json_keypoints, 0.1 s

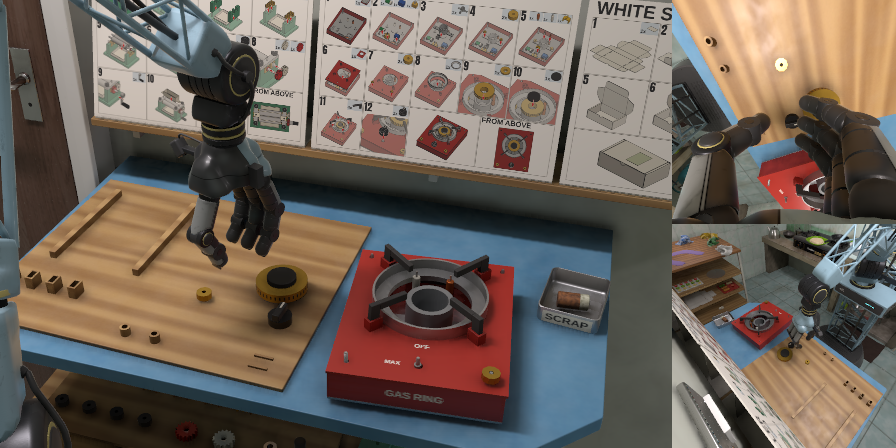R 656 83 138, -1 -1 -100, 96 -28 0, 36, tips 0 -31 176, 30 28 178, 0 29 178, -30 28 178. Camera -261 -446 857, 78 31 -55, 37 -93 0
{"arm": {"points": [656.8, 84.9, 258.2, 629.0, 91.4, 138.3, 682.9, 75.4, 138.1], "thumb": [0.0, -30.8, 175.8], "index": [30.3, 27.9, 178.1], "middle": [0.0, 28.7, 178.0], "ring": [-30.3, 28.1, 177.7]}}

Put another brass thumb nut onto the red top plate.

{"arm": {"points": [664.8, 135.8, 249.1, 636.4, 130.3, 129.2, 692.1, 139.6, 128.9], "thumb": [0.0, -30.5, 176.3], "index": [30.3, 28.2, 178.2], "middle": [0.0, 29.1, 177.8], "ring": [-30.3, 28.2, 177.7]}}
